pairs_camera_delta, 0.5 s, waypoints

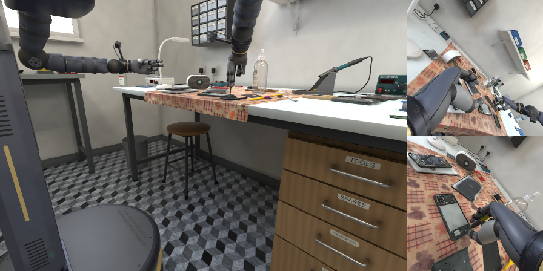R 113 -217 855, -4 91 42, 8 -42 90, 16, tips 15 31 124, 24 63 126, 6 62 125, -10 41 65, -22 39 59. L -229 -357 1012, 85 15 -50, -53 25 -81, 35, tips 15 -22 124, 24 -72 125, 6 -72 125, -10 -40 66, -22 -39 59. Base. Camera 856, 0 -96 -29

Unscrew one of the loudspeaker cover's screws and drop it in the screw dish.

R: position x=-3 y=+5 z=+1 rotation rx=+0.0 ry=+21.8 rz=+6.8 grip=+1 thumb thumb_x=+0 thumb_y=+0 thumb_z=+0 index index_x=+0 index_y=+0 index_z=+0 middle middle_x=+0 middle_y=+0 middle_z=+0 ring ring_x=+0 ring_y=+0 ring_z=+1 little little_x=+0 little_y=+0 little_z=+0 | L: position x=+1 y=+0 z=+0 rotation rx=+0.0 ry=+0.0 rz=+0.1 grip=-1 thumb thumb_x=+0 thumb_y=-1 thumb_z=+0 index index_x=+0 index_y=+0 index_z=+0 middle middle_x=+0 middle_y=+0 middle_z=+0 ring ring_x=+0 ring_y=+0 ring_z=+0 little little_x=+0 little_y=+0 little_z=-1 | base forward=+0 left=+0 turn_left=+0.0
